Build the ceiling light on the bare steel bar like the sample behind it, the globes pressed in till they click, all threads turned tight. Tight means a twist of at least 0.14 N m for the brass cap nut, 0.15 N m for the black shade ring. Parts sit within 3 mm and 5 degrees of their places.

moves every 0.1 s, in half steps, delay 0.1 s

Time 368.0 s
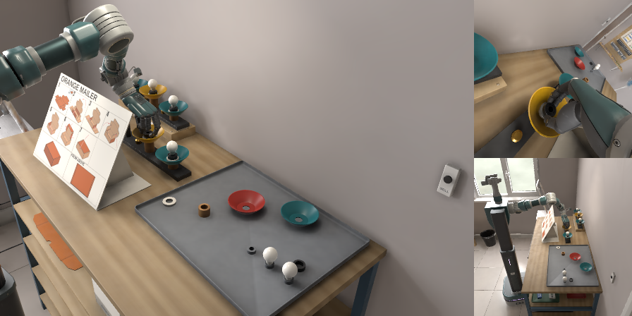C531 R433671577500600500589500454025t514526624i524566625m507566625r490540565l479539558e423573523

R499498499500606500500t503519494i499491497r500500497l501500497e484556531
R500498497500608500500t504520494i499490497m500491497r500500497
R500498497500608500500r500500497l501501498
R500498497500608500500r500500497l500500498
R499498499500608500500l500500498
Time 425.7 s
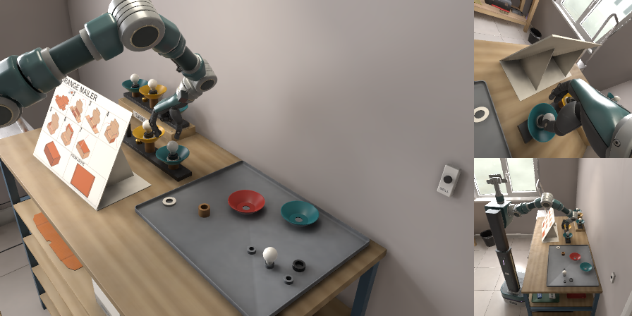C531 R457654540500600501403500523044t515517625i524576626m507576625r491540566l479539560e450556483

R552520411499484499500
R552530414500484500500
R551542418500484500500
R548550421499486499500
R545554421499486499500
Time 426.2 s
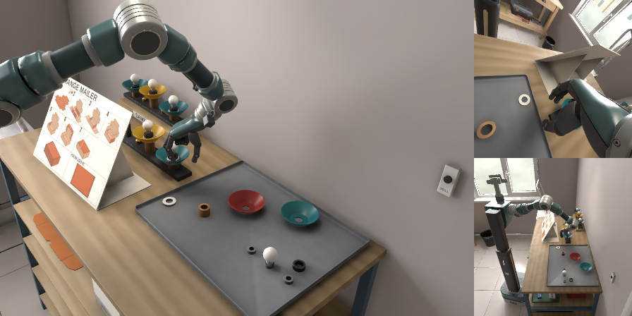C531 R471663518500600501400500508044t515517625i524576626m507576625r491540566l479539560e453559478

R547556423499486499500
R543552427499486499500
R538546434499488499500
R530536449499490499500
R519524466500494500500
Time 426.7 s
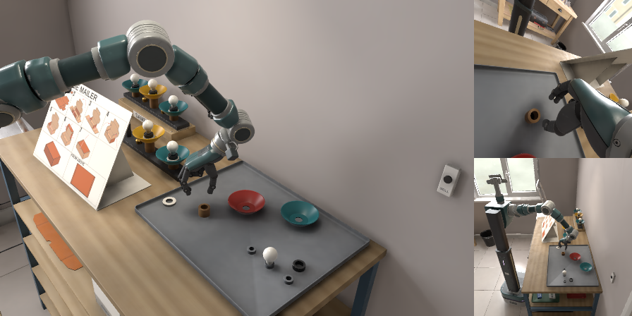C531 R483676499500600500400500497044t515517625i524576626m507576625r491540566l479539560e456569479

R510512481500496500500
hold
R496500499
hold
hold
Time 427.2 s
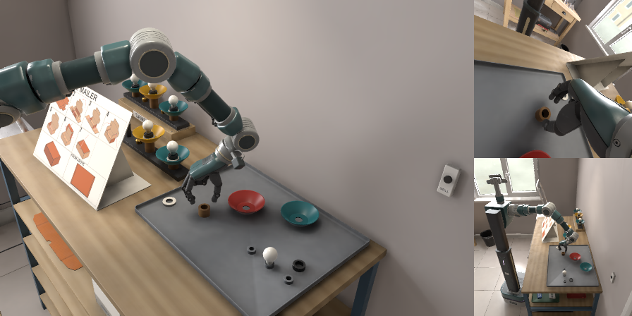C531 R485679495500600500400500494044t515517625i524576626m507576625r491540566l479539560e457573480

hold
hold
hold
R496498504
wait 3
R499508501
R500518503
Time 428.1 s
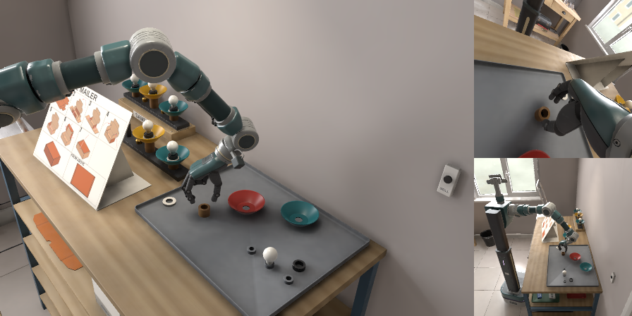C531 R485679496500600500400500494044t515517625i524576626m507576625r491540566l479539560e457573481

R499530504
R499536501
R497532500
R497522500t500504500i500497500m500497500
R496510499t500506500i500494500m500495500
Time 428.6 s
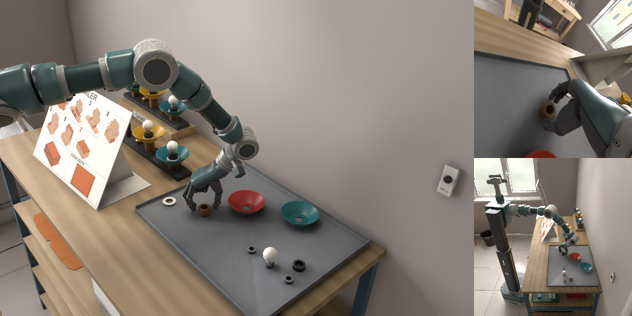C531 R486687496499600500400499494044t515517625i524576626m507576625r491540566l479539560e457581485

Rm500495500
Rt500505500i500494500m500495500
Rt500505500i500494500m500495500
Rt500501500i500499500m500499500
Rt501513497i499494498m500494498r499501499l500500499
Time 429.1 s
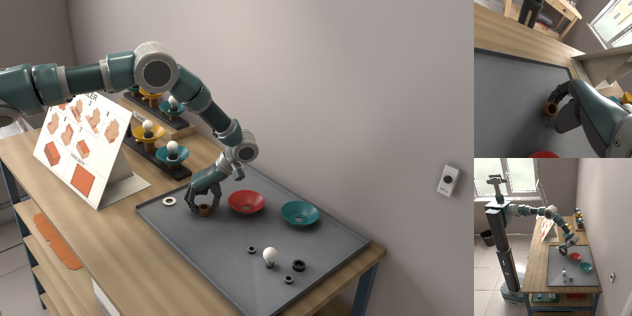C531 R486688496500600500400500494030t515524625i524569626m507569625r491540566l479539560e457581485

Rt503526491i498488496m499488495r500500497l500500497
Rt503532488i498484495m499485494l501500497
R497496500m499485494r500500497
R496484501i498484495m500484494r500500497l501501497
R496470504t502527490i498485496
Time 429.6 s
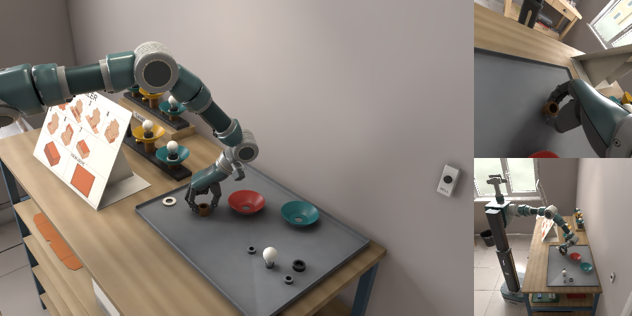C531 R486688496500600500400500494024t515529624i524566625m506568625r491540563l479539557e457581485

R493450519499508499500t502524491i498487496m500486495r500500497
R489436537500516500500t501521493i498490497m500489496r500500497l500500498
R487430562500526500500t501516495i498492498m500492497l500500498e498468482
R486436584500534500500t501512497i499494499m500493498r500501498l500500498
R485440594500540500500t501510497i499495499m500494498l500501498
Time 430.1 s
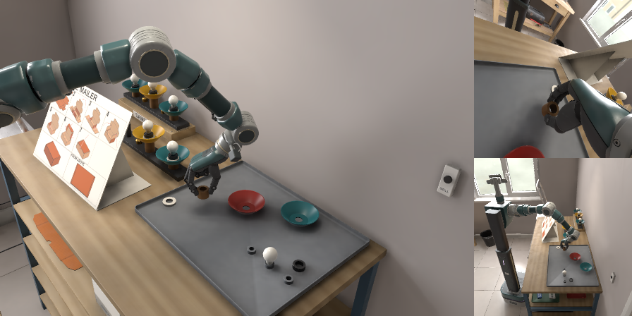C531 R485675504500600500400500505024t515528624i524566625m507568625r491540559l479540553e457572480

R485444594500540500500r499501499
R485448594500540500500t500510498r499501499
R486452592500538500500t501516496i499492498m499491497r499501499l500501499
R486456592501538501500t502523493i498489497m499488496r500502499
R486456592501540501500
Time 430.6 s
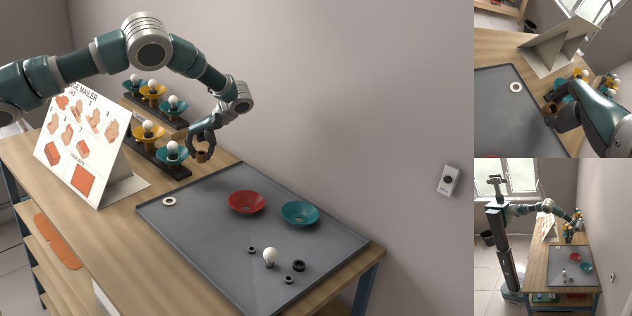C531 R482661529500600499408501539025t515527624i524566625m506568625r490541557l479541551e455566481

R486460592501540499500
R485462591501538499500t502521494
R485468585500536500500t501519495i499491498m500490497
R487472577500534500500t501517495i499492498
R491480558501526499500t501515496i499493498m500492497
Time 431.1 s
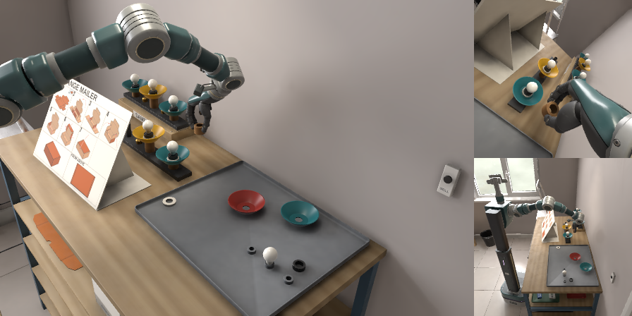C531 R478650555500600499429500571024t515527624i524566625m506568625r490543556l478542551e452562487

R494488535503516500500t500511497i499495498m500494498
R495494514t500508498i499496499m500495498
Rt500507499i499497500m500496499
Rt500509498i499496499m500495498l500500501
Rt501513497i499494499m500493498
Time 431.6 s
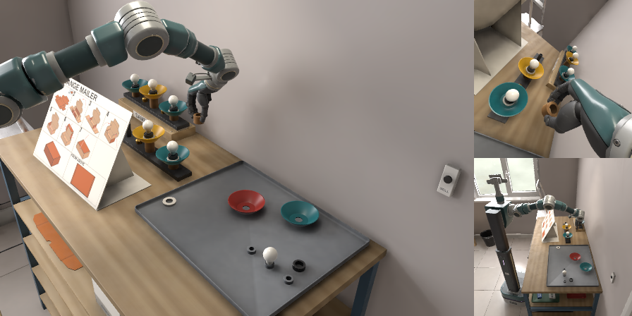C531 R477648563500600500437500578026t515526624i524566625m506568625r490543556l478542551e451562488

Rt500511497i499495498m500494498
Rt500510498i499496499
Rt500509498m500495499
R499498496t501511498m500494498l500500499
Rt501511497i500495499
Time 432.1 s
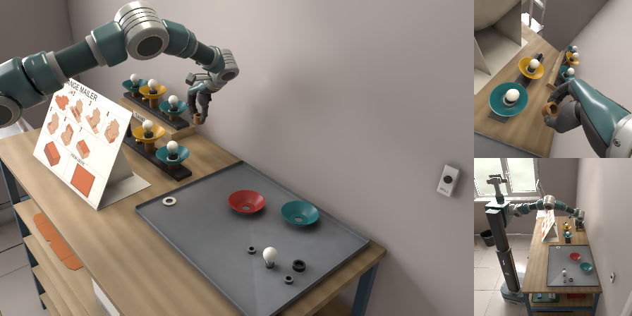C531 R478648562500600500437500577026t514526624i523566625m506568625r490543556l478542551e451562488

hold
Rt500509498i500496499m500495498
hold
Rt500511498i499495499m500494498 B500500504
Rt501512497 B500500516
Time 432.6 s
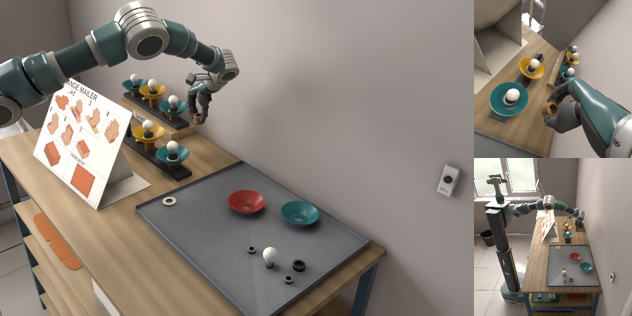C531 R478648562500600500437500577025t514526624i524566625m506568625r490543556l478542551e451562488

B500500532
R497498500499500499500t501511498i499496499 B500500548
Rt501509498m500495499 B500501560
Rt500508498i499497499 B500501568
Rt500507499m500496499l501500501 B500501572
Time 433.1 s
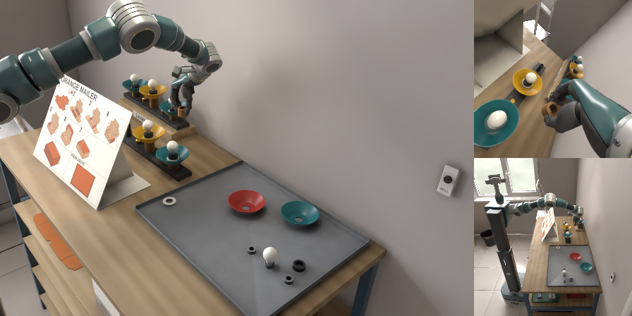C531 R460648578500600500427500569025t514526624i524566626m506568625r490543556l478542551e442562501

Rt500505499i499498499m501497499r500500501 B500501571
Rr500499502l501499502 B500501565
R499500496l501499502 B500500555
Rt501507499m500496499r500499502 B500500542
Rt501509498i500496499m499495498r499500500 B500500526
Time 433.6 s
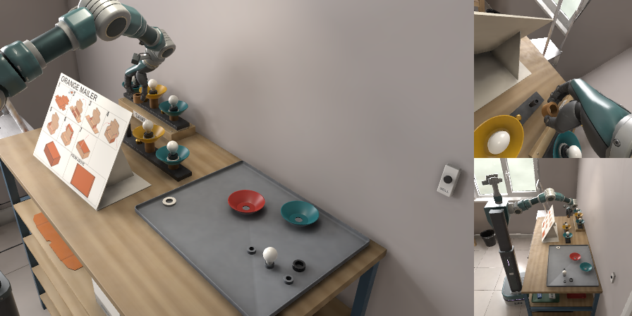C531 R416648602500600500412501547026t514526625i523566625m507568626r490542558l479541553e418562524

Rt501510498m499494498r500501499l500501499 B500500510
Rr500501498
Rr500501498
Rt500507499i499498500m500496499
hold
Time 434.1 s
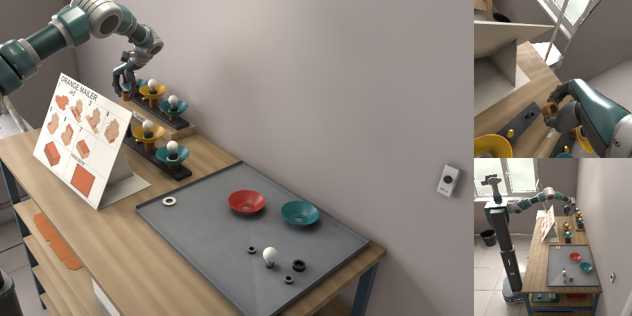C531 R411648603500600500411500545025t515526625i524566625m506568625r490543557l478541552e417562525

Rr500499501
Rt500505499m500497499l500499501
Rt500504499r500499502l500499502
hold
Ri500499500r500500502l501500502
Rt500504499m500498499r500499502
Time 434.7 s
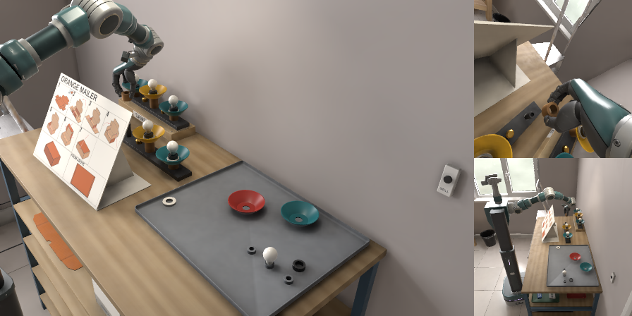C531 R411648604500600500411500545026t514526625i523566626m506568626r490542559l478541554e417562525

R499506496t500503499r500499502l501499502
R496518496r500499502
R496540496t500505499i500498499m500497499
R494560494t501508499i500497499m500496499r500501500
R494560494t501511498i500496499m500494499r500501498l500501498
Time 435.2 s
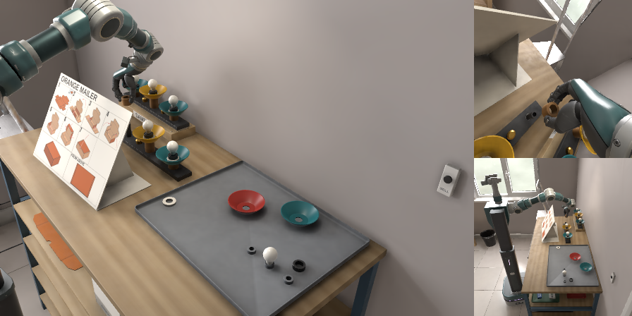C531 R411654603500600500411500545027t514526624i524566625m506568625r490541562l479539556e417564526

R494544494t501512497i499495499m500493498r500500497
R497522497t501511497r500500497l500501498
R499506496t500508498i499497499m500495498r500501497l500501498
R499500496t500506499m500496499
Rt500505499i500498500m500497499r500501499
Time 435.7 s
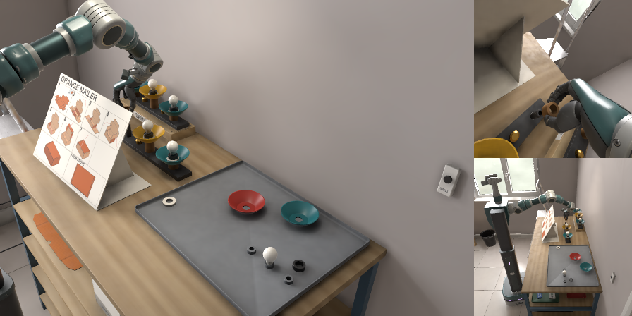C531 R410662603500600500411500545025t515526624i523566625m506568625r490542558l478541553e417570528

Rt500506499m500496499r500500501
Rl500500501
hold
Rt500505499i499499499m500497499l501499501
Rr500500501l501499501
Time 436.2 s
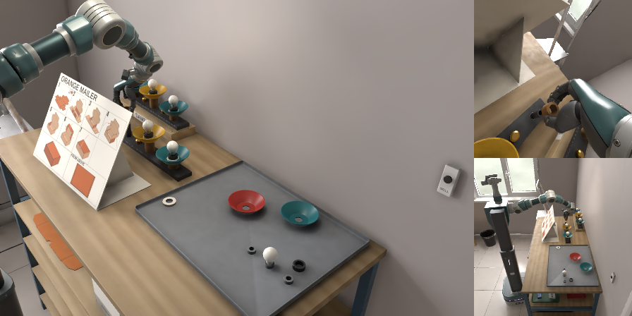C531 R410662603500600500411500545026t514526625i524566626m506568626r490542558l478541553e417570528

Rt500504499r500499502l501499501
Rl500500501
Rt500507498i500497499m500495498r499500500
Rt501511498i500496499m500494498r499501498l500501499
R500504494504500501500t501513497i500495499m500493497l500501498
R501512490510500504500t501515496i499494499m500492497r500501497
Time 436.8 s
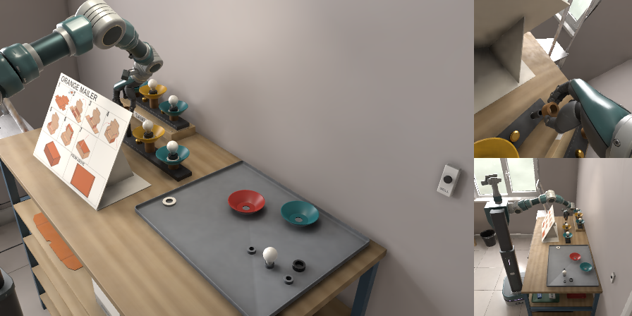C531 R410663603500600501411500545025t515527624i524566625m506568625r490542559l478541553e418570528

R503522486519500507500l500501498
R503532483526500508500t501513497i499495499r500501498
R501532484521500507500t500512498m500493498
R500526492t500510498i499496499m500494498
R499518499503500500500t500510498
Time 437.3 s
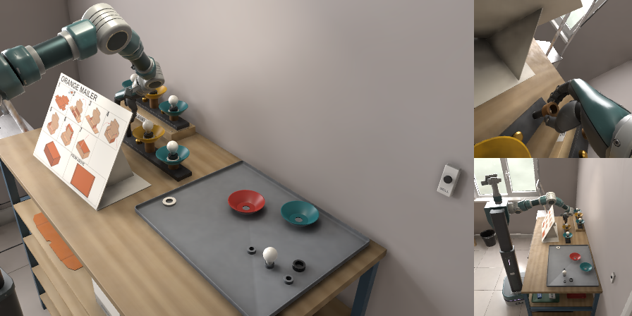C531 R411669600494599516411488544025t515527625i524565625m506568625r490543556l478542551e422572524

R496510504t500507498i500498499m500496498
R496504504t500506499i500499500m500497499r500500501l501499501
R496502504496500499500t500504499r500499502
R496502507487500496500t500506499m500496499l501499502
R494502509477500492500i499498499
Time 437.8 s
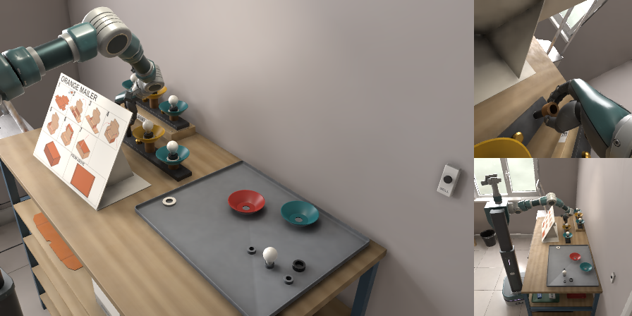C531 R410672602495599512411490544026t514526625i524566626m507568625r490542558l479541552e420575527

R496504504476500491500
R497504500484502493500t500506499
R500504497i500498500
Rt501508498m500495499
R500498497500500500500t501509498i500497500r500500499l500500499
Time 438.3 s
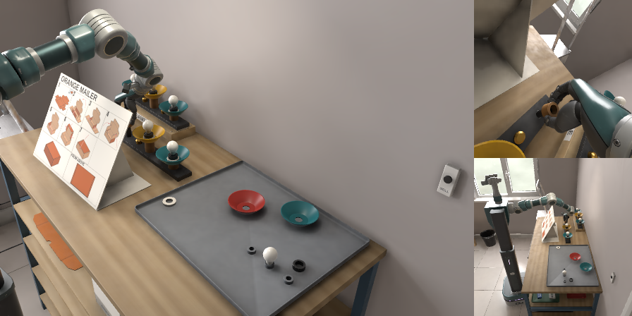C531 R410673603500600500411500545026t514526625i523566625m507568625r490542558l479541553e418577530

Rm500495498r500501498
Rt500506498m500496498r500501499
R497506497t500505499i500498499
R497516497t500504499r500499502l501500501
R500530497t500507499i499498499m499495499
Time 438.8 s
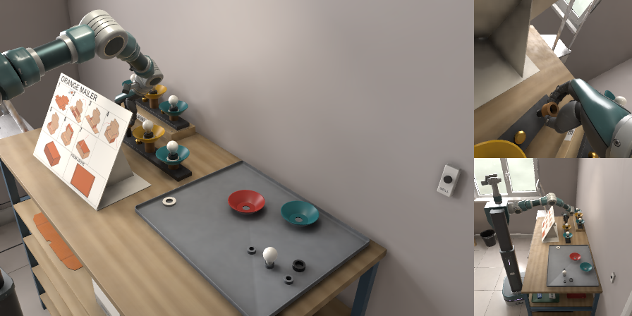C531 R410674603500600500411500545026t515526624i524566625m507568625r490543557l478541552e417577530

R500544497t500512497i499496499m499493498r500499500
R499542499t500515496i499494498m499492497r500501498l500500499
R499532499r500500498
R500516497t500506499i500497500m500496499r500500499
Rt500499500i500501500m500500501r500499501l500500501
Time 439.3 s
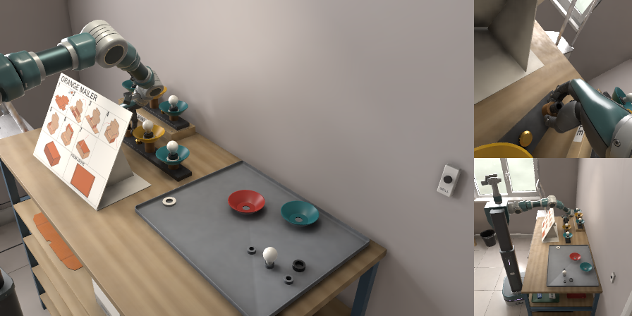C531 R410684603500600500411500545025t515527624i524565625m506567625r490542557l478541552e416584533

Rt500498500i500502500m500501500
Rt500498500i500502500m500502500
Rt500498500i500503500m500503500
Rt500497500i500504500m500504500
Rt500494500i500507500m500505500r500500503l500500502
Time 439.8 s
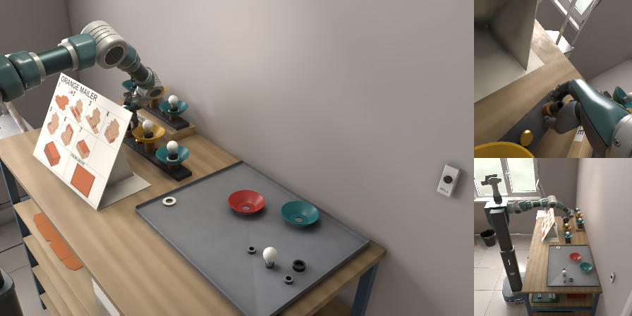C531 R410684603500600500411500545031t515524624i524569625m506570625r490541558l478541553e416585533

Rm500504500r500499504
Rr500500504l501498503
Rr500501503l501498503
Rr500500502
Rr500500502l500500502
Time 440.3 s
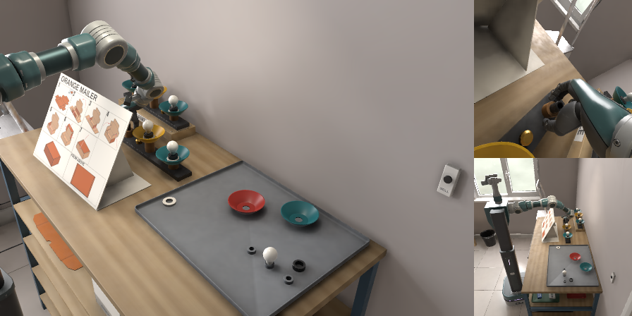C531 R410684603500600500411500545042t515518624i524575625m506575625r490541563l479539557e416584533

Rl500500502
Rr500500502
R499494496
R499482496r500499501
R500466497500498500500
R500438497
R506416494499496499500t500504500i500497500m500496500
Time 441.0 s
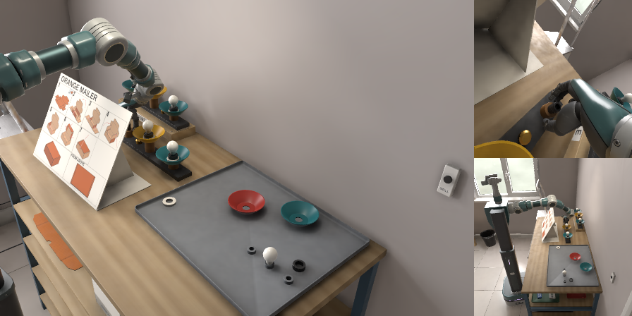C531 R410680602500600500411500545042t515518624i524575625m506575625r490540566l479539559e417582532

R524404484497486494500t500509500i500491500m500491500
R543406472496474487500t500512500i500488500m500488500
R560416466494464483500t500506499i499498500m500497499
R569430461494460480500t501519495i499492498m500491497r500500498l500501498
R574452458495456479500t500502500i500497500m500498500r499500500l500500501
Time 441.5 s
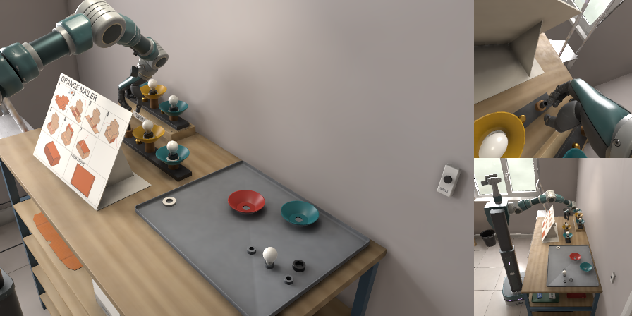C531 R419658598509600498405509529022t515528624i524566625m506565625r490540566l479539559e417568527

R576470453497454477500t500507498i500494499m500495499r500500499l501500500
R577488452498454476500t502517493i499489497m500490496r500501498l501500499
R577494452501454476500t500501500i500499500m500499500r500500501l501500500
R577498452502454477500t501510497i499495498m500495498r500500499l500500499
R578500451504454476500t498486505i501506502m500507503r500500502l500500502
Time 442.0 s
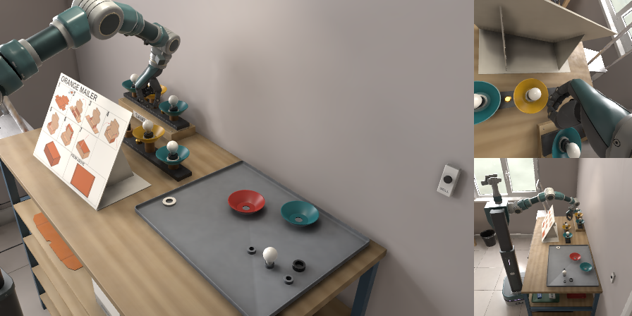C531 R440650587529596504405529489000t517545619i523556623m506556622r490541564l479539558e417562525

R578506451507454476500r500500501
R578516451510454479500e519494474
R578530451511454480500m500502501e525504474
R577542452512456479500e526512475
R571546455512458481500e525516477
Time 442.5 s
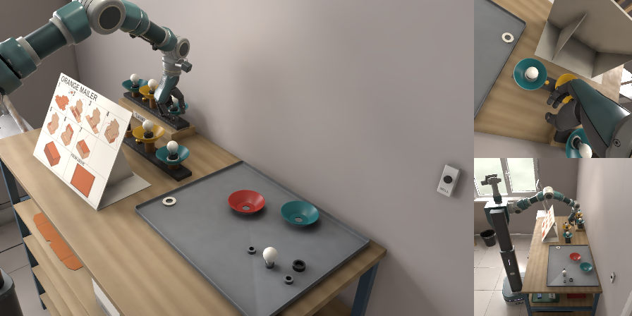C531 R464655574542586528428551453016t515532624i524562625m506563625r490540566l479539560e422558516

R560542461511464486500
R543528472510474490500
R525516483507484493500
R510506490
hold
